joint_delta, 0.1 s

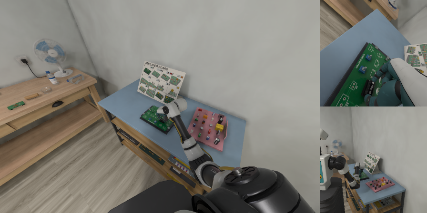R joints 19 17 104 30 -83 -23, 520 -277 44, 4 -5 -100, 88 47 1, 18, tips 15 24 124, 15 70 125, 7 46 63, -10 43 56, -22 42 51. Torso joints 349. Base. Head -26 41. Camera 83 -40 636, 65 -33 -68, -44 -90 1

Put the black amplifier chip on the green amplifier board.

R501501504501495503485t501514497i502486497m500500500r500499500l501500500 B500500500 E501500
